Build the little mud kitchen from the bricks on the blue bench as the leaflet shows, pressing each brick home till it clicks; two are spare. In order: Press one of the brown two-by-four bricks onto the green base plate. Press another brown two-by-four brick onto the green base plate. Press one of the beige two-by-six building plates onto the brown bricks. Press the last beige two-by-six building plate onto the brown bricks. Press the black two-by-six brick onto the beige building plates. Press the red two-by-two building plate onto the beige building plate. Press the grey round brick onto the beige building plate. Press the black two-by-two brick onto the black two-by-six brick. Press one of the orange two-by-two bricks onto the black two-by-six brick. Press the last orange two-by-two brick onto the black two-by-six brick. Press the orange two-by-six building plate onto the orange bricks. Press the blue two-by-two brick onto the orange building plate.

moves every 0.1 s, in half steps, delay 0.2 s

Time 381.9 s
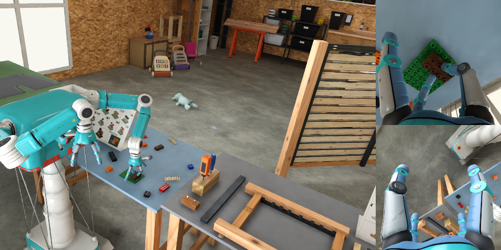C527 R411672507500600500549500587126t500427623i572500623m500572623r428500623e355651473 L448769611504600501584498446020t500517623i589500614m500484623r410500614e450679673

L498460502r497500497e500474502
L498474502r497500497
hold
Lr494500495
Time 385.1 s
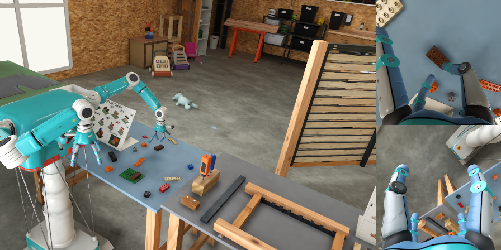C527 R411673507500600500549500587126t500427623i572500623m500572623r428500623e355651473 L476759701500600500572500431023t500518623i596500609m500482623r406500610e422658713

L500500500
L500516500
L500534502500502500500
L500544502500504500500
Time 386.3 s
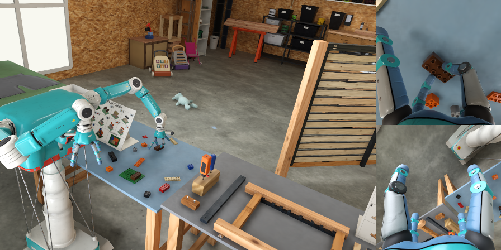C527 R411673507500600500549500587126t500427623i572500623m500572623r428500623e355651473 L476771701500600500571500429023t500518623i596500609m500482623r406500610e427665710

Lt500495500m500500499
Lt500498499m500505498
Lt500496498i498500501m500511496r499500499
Lt500494496i496500504m500513494r502500502
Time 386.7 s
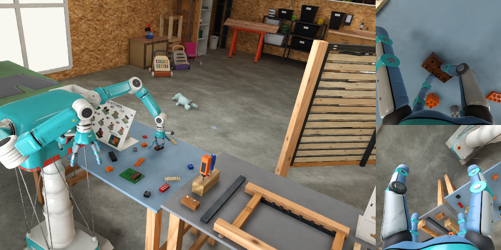C527 R411673507500600500549500587126t500427623i572500623m500572623r428500623e355651473 L477771701500600500571499429019t500515623i596500609m500482623r406500610e427665710

L498496502t500493496i495500504m500513494r504500503
L500488502t500491495i495500504m500514493r505500504
L500474500i495500504r505500504
L498462500i495500504r506500504
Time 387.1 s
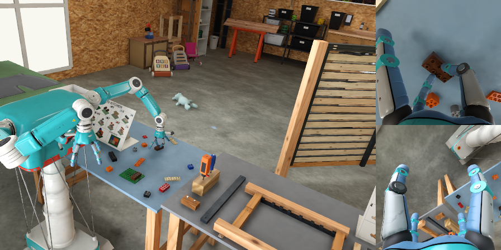C527 R411673507500600500549500587126t500427623i572500623m500572623r428500623e355651473 L476771701500600500571500429018t500516623i592500612m500484623r409500613e427665710

L498456500i494500504r504500503
L500454502
L500458500i495500503r503500502
L498468500i494500503r501500501
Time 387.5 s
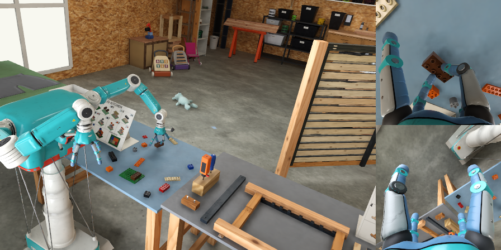C527 R411672507500600500549500587126t500427623i572500623m500572623r428500623e355651473 L476763701500600500571500429018t500516623i586500616m500484623r414500617e424661712

L498482500
Li495500503
Li495500502
hold
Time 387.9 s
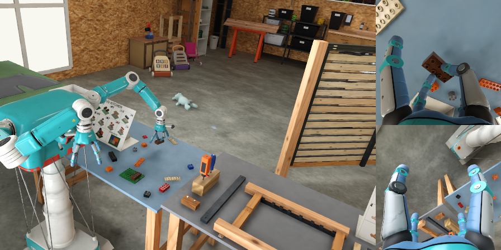C527 R411672507500600500549500587126t500427623i572500623m500572623r428500623e355651473 L476758701500600500571500429018t500516623i580500620m500484623r415500618e422658713

L498496498
L490494485
L480492465500498500500
L469490443500496500500
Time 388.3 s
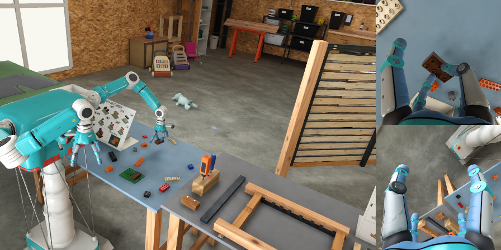C527 R411673507500600500549500587126t500427623i572500623m500572623r428500623e355651473 L476758701500600500571500429018t500516623i576500621m500484623r416500618e422658713

L461488430500494500500
L454486417500492500500
L452488409500492500500
L448490406500494502500
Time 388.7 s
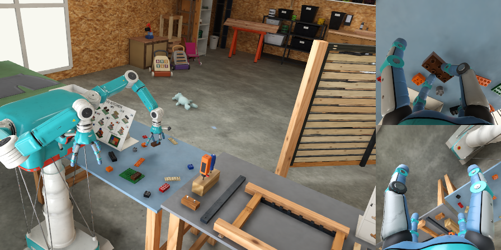C527 R411673507500600500549500587126t500427623i572500623m500572623r428500623e355651473 L469756687500600500573500432018t500516623i576500621m500484623r416500618e420656714

L450492407500494502500
L450494407500492500500e529506478
L450498409500492500500
L450498407500492500500
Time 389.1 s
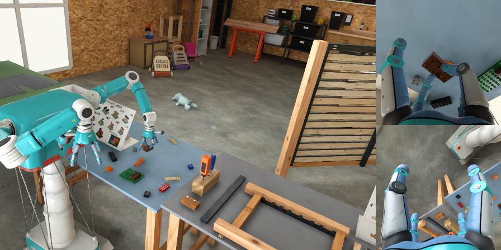C527 R411673507500600500549500587126t500427623i572500623m500572623r428500623e355651473 L459755666500600500576500436018t500516623i576500621m500484623r416500618e423657712

L450500407500492500500
L450502407500492500500
L450506409500492502500e552530440
L451508411500492502500e554528428
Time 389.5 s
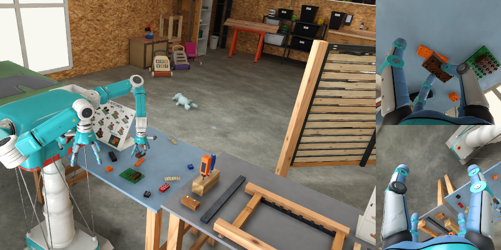C527 R411673507500600500549500587126t500427623i572500623m500572623r428500623e355651473 L449755646501600500580499440018t500516623i576500621m500484623r416500618e431660705

L454508417500494500500e548534428
L461510430500494500500e541534435
L469516447500494500500
L482520465
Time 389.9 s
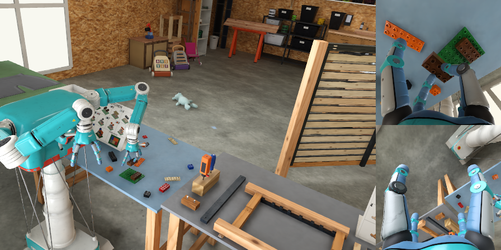C527 R411672507500600500549500587126t500427623i572500623m500572623r428500623e355651473 L440757628501600500583500444018t500516623i576500621m500484623r416500618e443667691

L490522481
L495514493
L496504499
hold
